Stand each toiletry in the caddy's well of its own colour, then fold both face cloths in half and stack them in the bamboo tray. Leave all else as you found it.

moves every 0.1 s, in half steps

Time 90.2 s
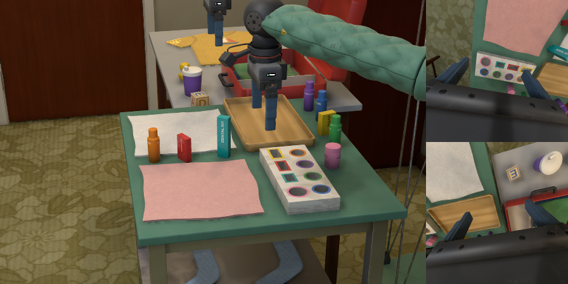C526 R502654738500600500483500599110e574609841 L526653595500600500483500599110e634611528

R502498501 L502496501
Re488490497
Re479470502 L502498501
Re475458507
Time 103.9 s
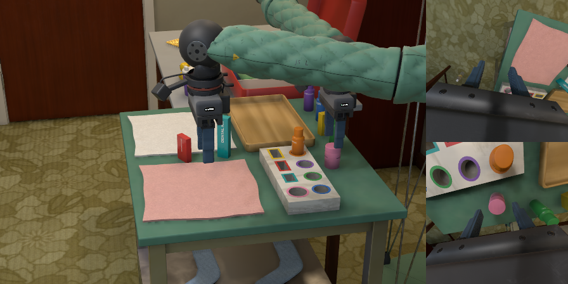C526 R572687635500600500483500599061e544619757 L496653551500600500483500599050e621603529

hold
hold
hold
R501520504e501504496
R501542504e507512496
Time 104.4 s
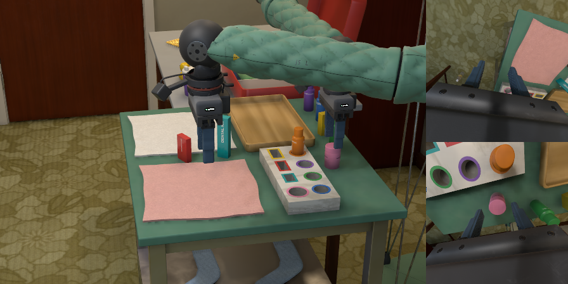C526 R572688635500600500483500599058e545620757 L496653551500600500483500599050e621603529

R503546505e512516495
R503536503
R501518502
hold
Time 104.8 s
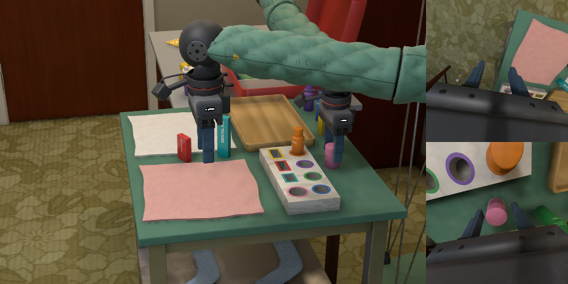C526 R572697635500600500483500599058e547623757 L496653551500600500483500599050e621603529

hold
R501498502500500500474
hold
hold
hold
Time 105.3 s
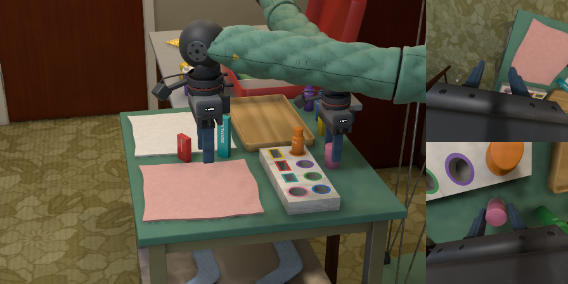C526 R572697635500600500483500599037e547623757 L496653551500600500483500599050e621603529

hold
hold
R502498501499500502494
hold
hold
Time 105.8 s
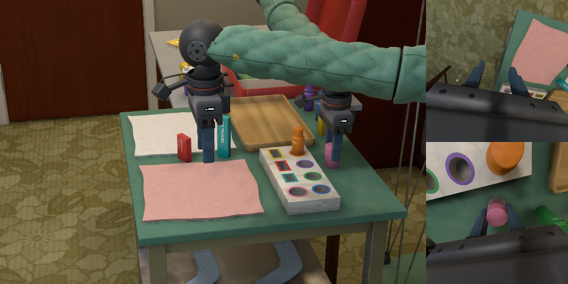C526 R572697635499600501483499599037e547623757 L496653551500600500483500599050e621603529

R501498502498500499500 L501496502
hold
R501494502
R501476502
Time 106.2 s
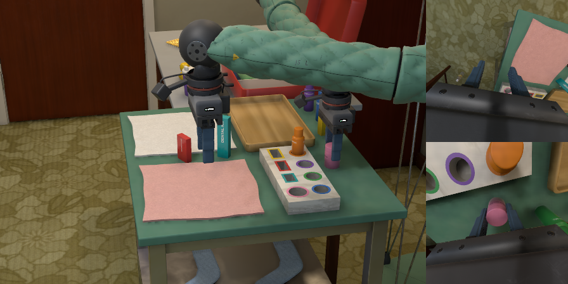C526 R572697635500600500483500599037e547623757 L496653551500600500483500599050e621603529

R499454498
R492434485e479472478
R482428468
R467446441
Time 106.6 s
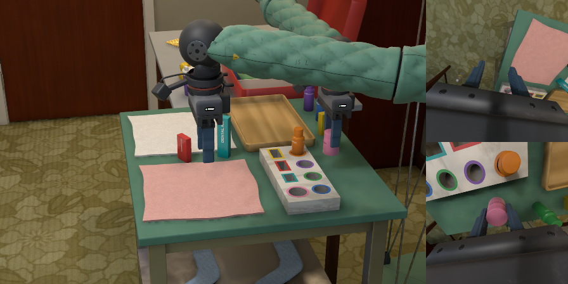C526 R570685631500600500483500599037e543618754 L496653551500600500483500599050e621603529

R454474420
R452492412
R448494406e501482407
R448496411e503480407
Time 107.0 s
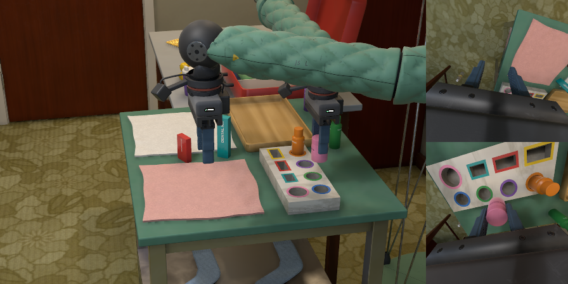C526 R559682612500600500483500599037e543615737 L496653551500600500483500599050e621603529

R448494413e508482407
R452498418e513486410
R459502426
R471512448
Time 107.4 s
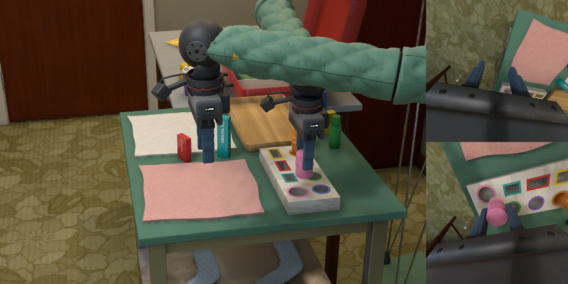C526 R549682594500600500483500599037e544611720 L496653551500600500483500599050e621603529

R481518470
R493514490
hold
hold
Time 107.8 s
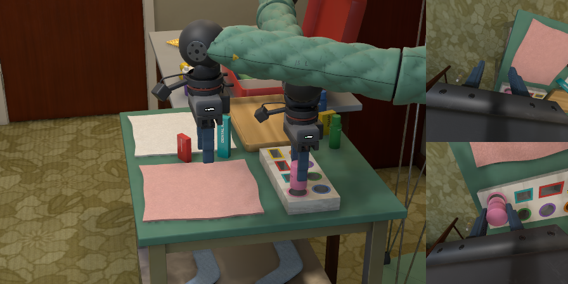C526 R546685590500600500483500599037e546612716 L496653551500600500483500599050e621603529

R501496502
hold
hold
hold
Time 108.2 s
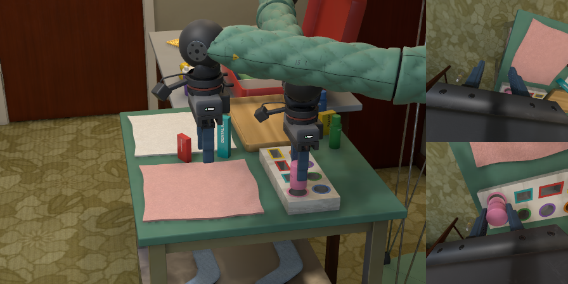C526 R546685590500600500483500599037e546612715 L496653551500600500483500599050e621603529

hold
R501496502
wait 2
R501506502
R501516502
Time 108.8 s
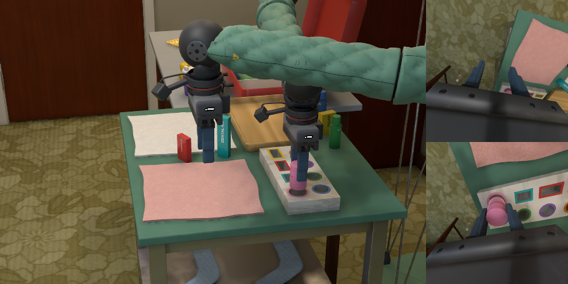C526 R546686590500600500483500599037e546612715 L496653551500600500483500599050e621603529

R501520502
R502516501
R502518501
R501518502
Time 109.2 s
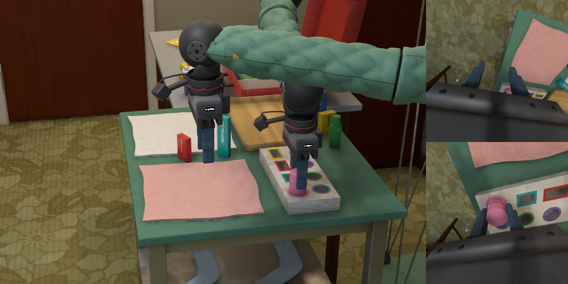C526 R546691589500600500483500599037e548614715 L496653551500600500483500599050e621603529

R501516502
R501510502
hold
R501498502
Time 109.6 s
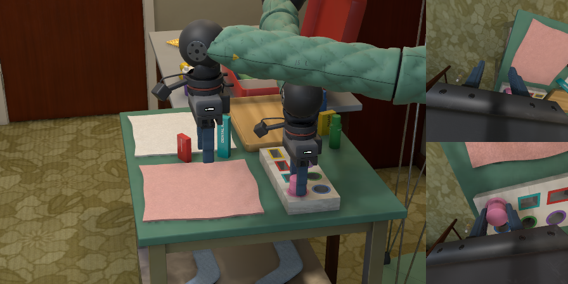C526 R546694590500600500483500599037e549615715 L496653551500600500483500599050e621603529

hold
hold
R503498503500500500514
R503498503500500500511
R501496502
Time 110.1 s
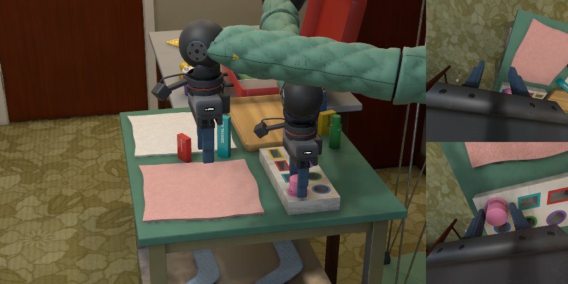C526 R546694590500600500483500599051e549615715 L496653551500600500483500599050e621603529

Re500494484
R501486502
R502466501
R498444506500498500500
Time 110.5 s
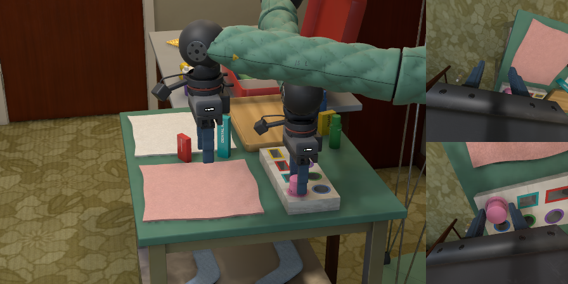C526 R546691590500600500483500599048e548614715 L496653551500600500483500599050e621603529

R490424512500496500500
R471434529500492500505e475468516
R446470551500490500500e474472534
R427494567500486500506
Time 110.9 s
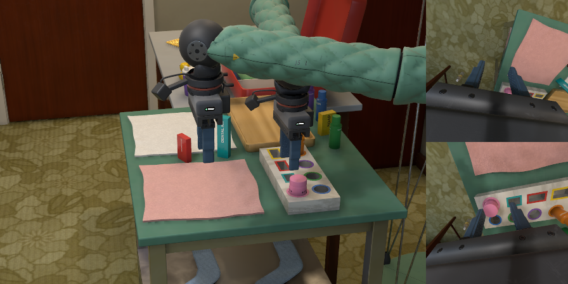C526 R539680595500600500478500597053e542607722 L496653551500600500483500599050e621603529

R422502571500484500500
R422502571500482500504
R424504570500482500500
R422504569500482500500e482482541
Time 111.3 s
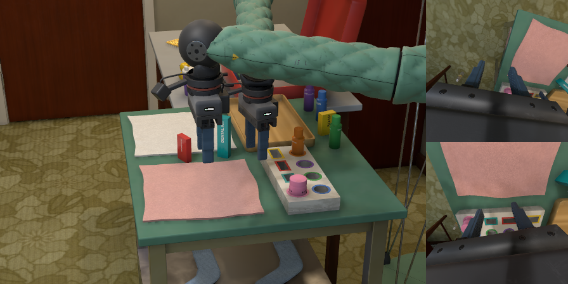C526 R522681610500600500465500594058e537605735 L496653551500600500483500599050e621603529

R422502571500480500500e483482537
R424502570500480500500e486484534
R424504572500482500500e489486532
R422502571500482500505e492488529
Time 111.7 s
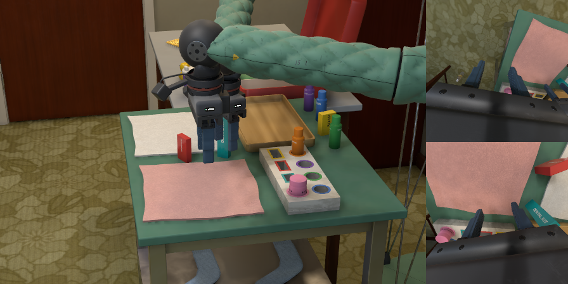C526 R505683625500600500452500588058e533600747 L496653551500600500483500599050e621603529

R420502571500484500500e493488525
R427502567500486500500e495490519
R430502565500488500500e496492515
R441502556499490502497
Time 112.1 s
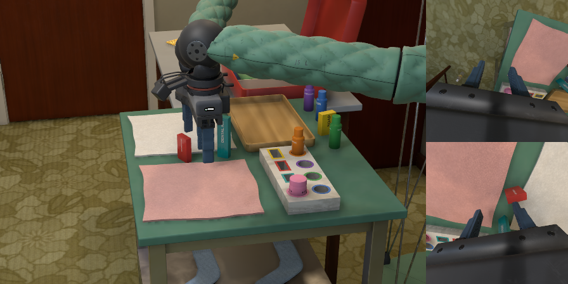C526 R488684640501600500442501582063e531597756 L496653551500600500483500599050e621603529

R457500542499494502500
R476500526
R490498514502498501500
hold
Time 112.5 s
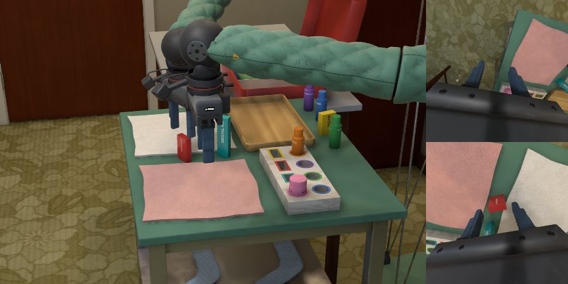C526 R481684645500600500440500580060e531596758 L496653551500600500483500599050e621603529

R502496501500500500500
hold
hold
hold
R503522503
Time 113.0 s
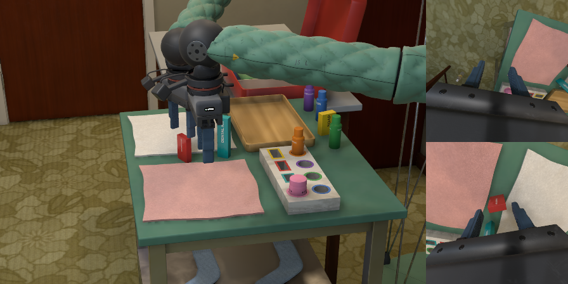C526 R481684645500600500440500580060e531596758 L496653551500600500483500599050e621603529

R505548504
R507556504
R501542502e510522465
R501522502
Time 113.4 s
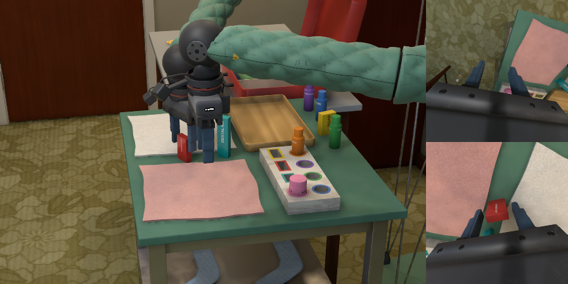C526 R481695646500600500440500580060e533601756 L496653551500600500483500599050e621603529

hold
hold
R501496502499500502474
hold
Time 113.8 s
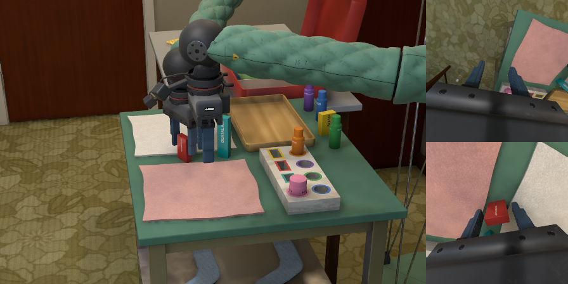C526 R481696646500600500440500580051e533601756 L496653551500600500483500599050e621603529

hold
hold
hold
R504496501500500500494
hold
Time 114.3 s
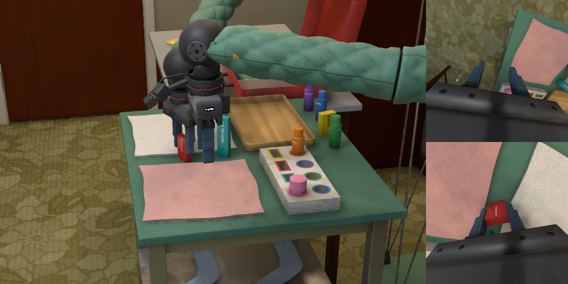C526 R481696646500600500440500580039e533601756 L496653551500600500483500599050e621603529

hold
hold
R501476502
R501454502500502500500
R508430500500506500500
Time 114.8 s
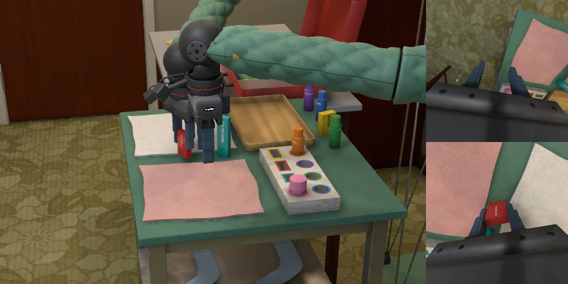C526 R481692646499600500440500580039e533600757 L496653551500600500483500599050e621603529

R520416495500510500500e487472501
R542420485500514500500e489476495
R568434473501516498500e495488488
R585458466501518498500e502504480
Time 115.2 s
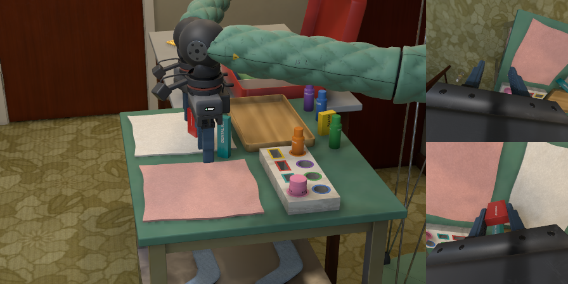C526 R490676642499600500448500586039e530594760 L496653551500600500483500599050e621603529

R594478462500520500500e506516473
R598494461500520500500e511526470
R596496461498520499500e512528466
R600498462499522498500e513530462
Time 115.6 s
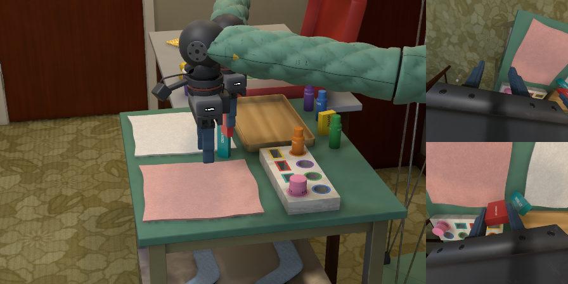C526 R510673633499600500462500592039e532598757 L496653551500600500483500599050e621603529

R600500464501522498500e516532459
R596502463500518500500e516532457
R596508461500518500500e519534454
R581526469500516500500e523538457
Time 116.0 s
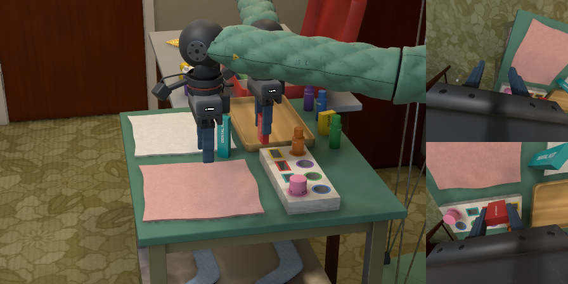C526 R531675625500600500476500597039e535604750 L496653551500600500483500599050e621603529

R561540476500510500500e523536463
R539546488498508499500
R516536496
R506520502500502500500
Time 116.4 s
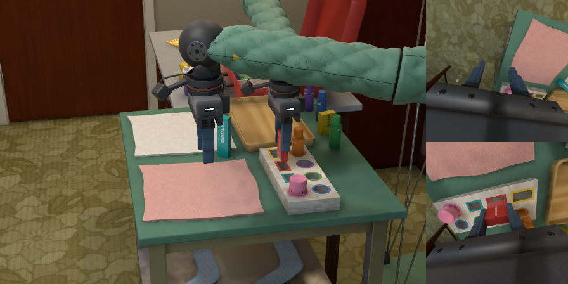C526 R540684621500600500483500598039e539611747 L496653551500600500483500599050e621603529

hold
hold
hold
R496500501498500506500
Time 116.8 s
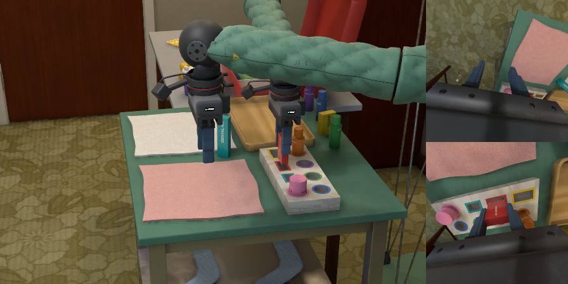C526 R540685621499600500483500599039e539611746 L496653551500600500483500599050e621603529

R490504499497500512500
R488506499498500516500
R488504499498500514500
R494502500498500508500
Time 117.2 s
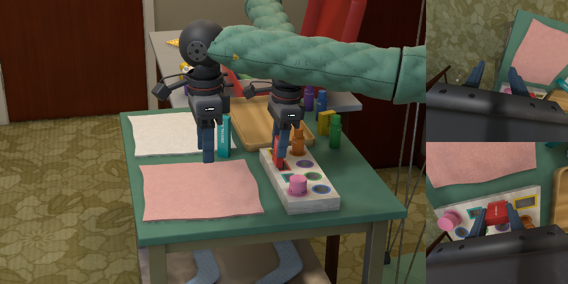C526 R537687620490599498483500599039e539611746 L496653551500600500483500599050e621603529

R499500502499500504500
hold
R501496502
hold
R501496502
R501502502
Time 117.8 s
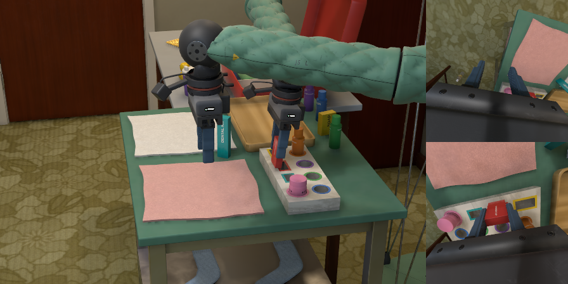C526 R537687620489599498483500599039e539611746 L496653551500600500483500599050e621603529

R501510502
R502516501
R502520501e504506485
R501528502
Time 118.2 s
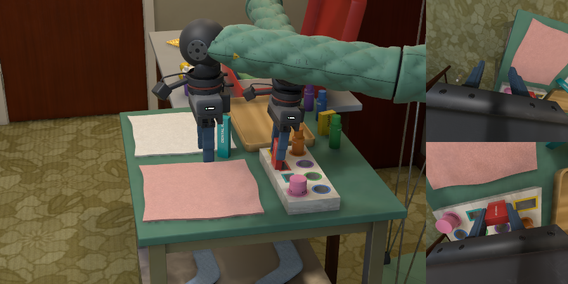C526 R537688620489599498483500599039e539611746 L496653552500600500483500599050e621603529

R501538502
R501542502
R501538502
R503532503
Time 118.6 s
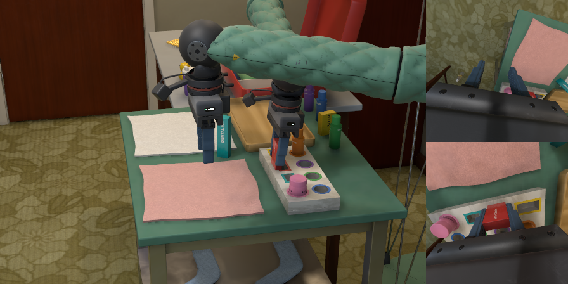C526 R537692620489599498483500599038e540613745 L496653551500600500483500599050e621603529

hold
hold
hold
hold
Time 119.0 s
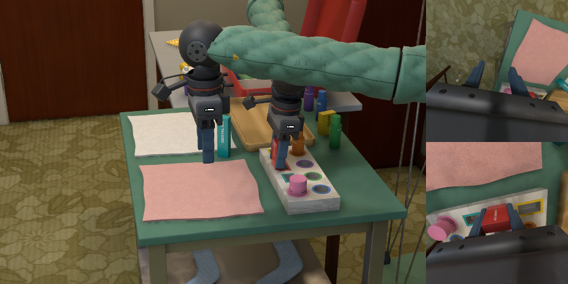C526 R537693620489599498483500599039e541614745 L496654551500600500483500599050e621604529

R505496504
R512476503499502502500
R524448505498502506500e490482497
R541430509500500508500
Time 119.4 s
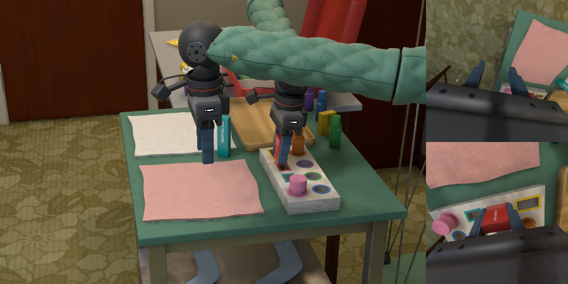C526 R539689620487599498484500599039e540612746 L496654551501600500483500599050e621603529

R561432513499500510500
R575444515499500510500
R585456516499500510500e501500490
R585474514499500510500e504504485
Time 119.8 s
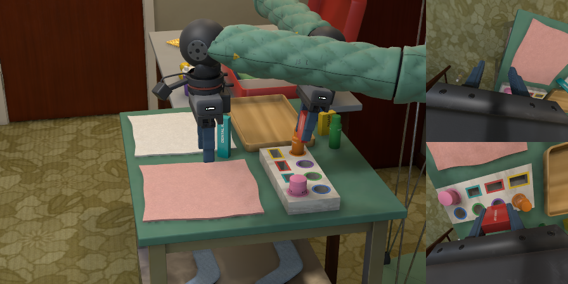C526 R554676623479598497484500599039e539610747 L496653551500600500483500599050e621603529

R584508513499500512500e513520483
R571542512499500512500e521534483
R543568510500500508500e526538489
R519582505500500506500e527538493
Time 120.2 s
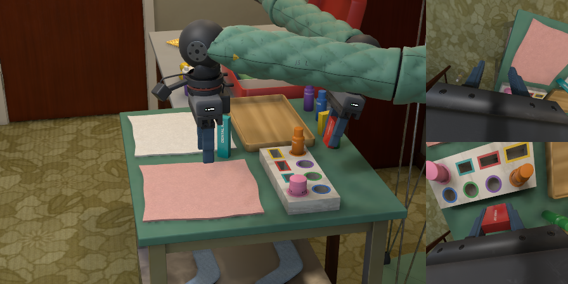C526 R568684625471596496484499599039e542616745 L496653551500600500483500599050e621603529

R505582504e523532494
R503574503e520528495
R501554502e516520496
R501534502498500499521e512514495
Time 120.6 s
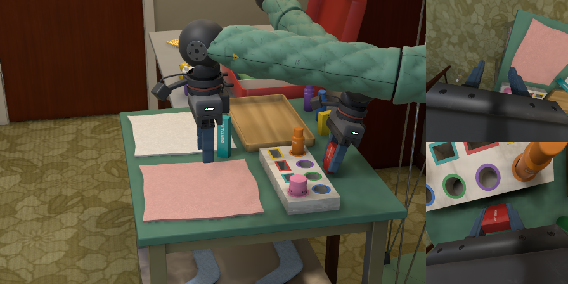C526 R569700625470595497484499599039e547622745 L496653551500600500483500599050e621603529

R502516501
hold
hold
R503494503
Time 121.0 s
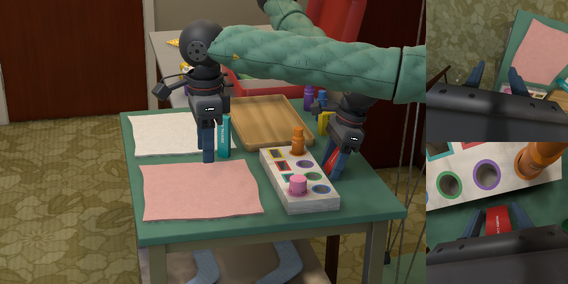C526 R569703625470595496484499599060e548623745 L496653551500600500483500599050e621603529

R507480504502500494500
R511466505501500488500
R515456506501500482500
R517452505503500476500e490488506
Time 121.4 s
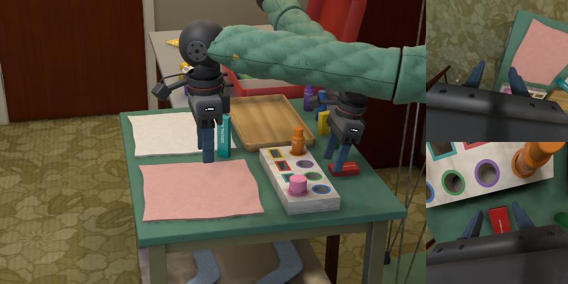C526 R571697626478598497484500599060e547622747 L496653551500600500483500599050e621603529

R519452505503500474500e489486501
R517452505503500474500
R515456504504500478500
R513462504502500484500
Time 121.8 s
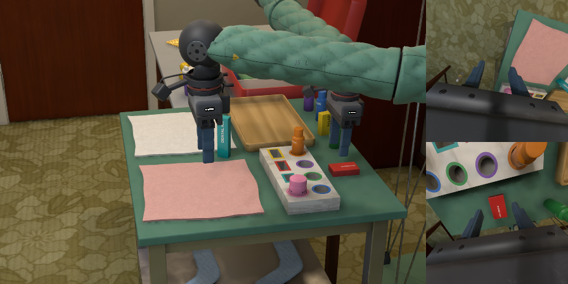C526 R574687626497600499484500599060e545620748 L496653551500600500483500599050e621603529

R509478505
hold
hold
hold
hold
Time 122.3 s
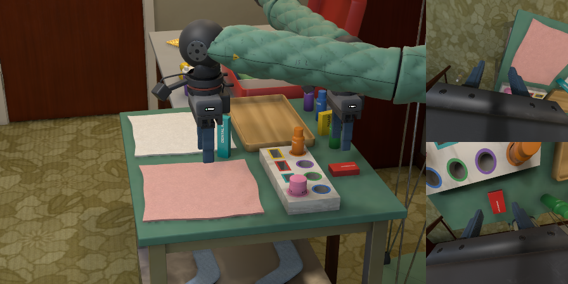C526 R575684627500600500484500599060e545620749 L496653551500600500483500599050e621603529

R511498499500504500483
R518498497500508500476
R522498496500512500500
R523496498500514500500
